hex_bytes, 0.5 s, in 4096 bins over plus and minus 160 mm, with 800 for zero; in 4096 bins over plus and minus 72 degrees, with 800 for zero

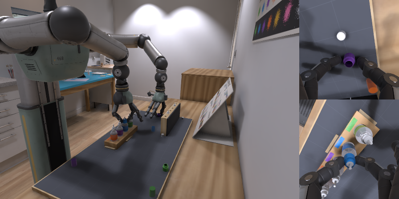R -116 337 763, 4 100 1, 96 -4 29, 13, tips 0 -15 144, 23 78 145, 0 16 146, -23 78 145. L 67 404 1016, -2 100 -4, 67 4 74, 27, tips 0 23 145, 23 -100 131, 0 -21 147, -23 -102 129. Base. Camera 440, 1 29 96, 100 -2 0

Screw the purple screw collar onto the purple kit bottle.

80580D77A800800800DC98007248528008008008009558AD8008008008027F37BA8008007F9FBE8007C18008008008008008617F7800800800800800800
